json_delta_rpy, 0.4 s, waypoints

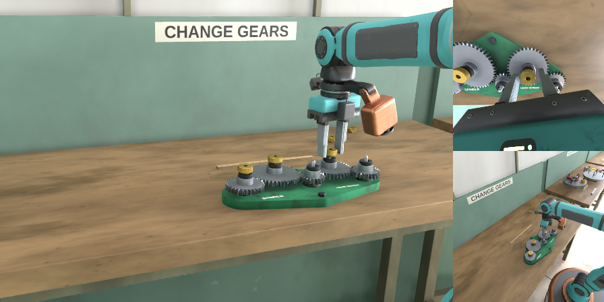R 453 -81 79, 0 0 -100, 5 -100 0, 41. Base. Camera -344 660 408, 82 -49 -30, -51 -86 2

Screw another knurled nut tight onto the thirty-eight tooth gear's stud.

{"arm": {"position": {"x": -0.1, "y": 0.3, "z": 1.0}, "rotation": {"roll": 0.1, "pitch": 0.1, "yaw": 44.2}}, "base": {"forward": 0.1, "left": 0.1, "turn_left": 0.0}}
